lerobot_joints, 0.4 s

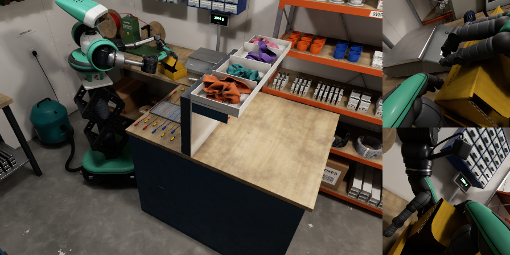R joints 74 20 -102 91 -19 -67 106, 599 49 973, 71 11 -69, 68 10 72, 93, tips 15 -5 125, 21 101 126, 4 104 126, -13 100 121, -27 99 105. L joints 52 11 -21 55 50 -71 -22, 637 105 921, -14 -21 -97, -82 57 -1, 96, tips 15 12 123, 20 -102 125, 4 -106 126, -13 -106 122, -28 -103 103. Torso joints 318. Base. Camera -347 -1875 1982, 40 66 -63, 86 -52 1
{"right_j1.pos": 73.8, "right_j2.pos": 19.7, "right_j3.pos": -102.3, "right_j4.pos": 91.4, "right_j5.pos": -19.5, "right_j6.pos": -67.3, "right_j7.pos": 106.1, "right_grip.pos": 97, "right_thumb_x.pos": 15.2, "right_thumb_y.pos": -5.1, "right_thumb_z.pos": 124.8, "right_index_x.pos": 20.8, "right_index_y.pos": 101.3, "right_index_z.pos": 125.7, "right_middle_x.pos": 4.0, "right_middle_y.pos": 103.9, "right_middle_z.pos": 125.7, "right_ring_x.pos": -12.5, "right_ring_y.pos": 100.0, "right_ring_z.pos": 121.3, "right_little_x.pos": -27.4, "right_little_y.pos": 99.3, "right_little_z.pos": 104.9, "left_j1.pos": 52.5, "left_j2.pos": 10.7, "left_j3.pos": -20.7, "left_j4.pos": 55.0, "left_j5.pos": 50.2, "left_j6.pos": -71.1, "left_j7.pos": -21.6, "left_grip.pos": 100, "left_thumb_x.pos": 14.9, "left_thumb_y.pos": 12.5, "left_thumb_z.pos": 122.8, "left_index_x.pos": 20.5, "left_index_y.pos": -101.7, "left_index_z.pos": 125.1, "left_middle_x.pos": 3.7, "left_middle_y.pos": -106.0, "left_middle_z.pos": 125.6, "left_ring_x.pos": -12.9, "left_ring_y.pos": -106.4, "left_ring_z.pos": 121.5, "left_little_x.pos": -27.9, "left_little_y.pos": -103.1, "left_little_z.pos": 102.9, "t1.pos": 318.5, "forward.pos": 0.0, "left.pos": 0.0, "turn_left.pos": 0.0}

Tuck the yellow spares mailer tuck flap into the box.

{"right_j1.pos": 71.4, "right_j2.pos": 17.4, "right_j3.pos": -105.3, "right_j4.pos": 85.7, "right_j5.pos": -32.6, "right_j6.pos": -69.6, "right_j7.pos": 115.2, "right_grip.pos": 82, "right_thumb_x.pos": 15.4, "right_thumb_y.pos": -1.6, "right_thumb_z.pos": 126.0, "right_index_x.pos": 20.8, "right_index_y.pos": 101.4, "right_index_z.pos": 125.4, "right_middle_x.pos": 4.0, "right_middle_y.pos": 104.3, "right_middle_z.pos": 125.6, "right_ring_x.pos": -12.6, "right_ring_y.pos": 100.6, "right_ring_z.pos": 121.4, "right_little_x.pos": -27.9, "right_little_y.pos": 100.4, "right_little_z.pos": 104.1, "left_j1.pos": 52.4, "left_j2.pos": 10.8, "left_j3.pos": -20.7, "left_j4.pos": 54.7, "left_j5.pos": 50.4, "left_j6.pos": -71.2, "left_j7.pos": -22.1, "left_grip.pos": 90, "left_thumb_x.pos": 15.0, "left_thumb_y.pos": 12.6, "left_thumb_z.pos": 123.3, "left_index_x.pos": 21.6, "left_index_y.pos": -92.1, "left_index_z.pos": 127.3, "left_middle_x.pos": 3.7, "left_middle_y.pos": -106.2, "left_middle_z.pos": 125.6, "left_ring_x.pos": -12.9, "left_ring_y.pos": -106.4, "left_ring_z.pos": 121.5, "left_little_x.pos": -28.2, "left_little_y.pos": -104.4, "left_little_z.pos": 102.0, "t1.pos": 319.1, "forward.pos": 0.0, "left.pos": 0.0, "turn_left.pos": 0.0}
